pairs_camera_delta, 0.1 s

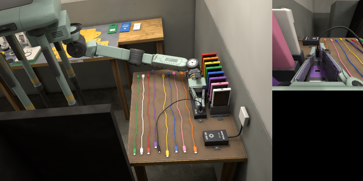R 313 69 1120, 0 82 -58, -99 8 12, 10. Base. Camera 1665, -15 -74 -66

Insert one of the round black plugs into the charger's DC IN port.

position x=+1 y=+2 z=+4 rotation rx=+1.5 ry=-0.1 rz=-0.2 grip=-10 | base forward=+0 left=+0 turn_left=+0.0
